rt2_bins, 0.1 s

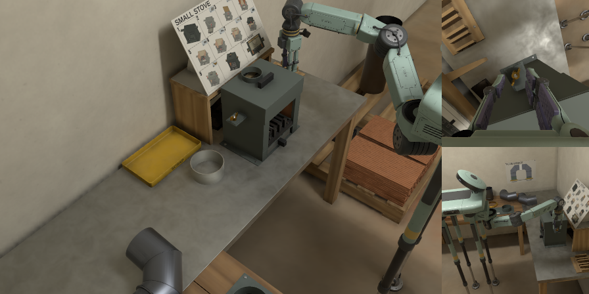R 798 -131 258, 0 0 -100, -91 42 1, 40. Base. Camera 20 1135 1266, 48 -52 -71, -76 -65 -4

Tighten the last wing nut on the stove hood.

0 128 128 128 128 128 173 169 128 128 128
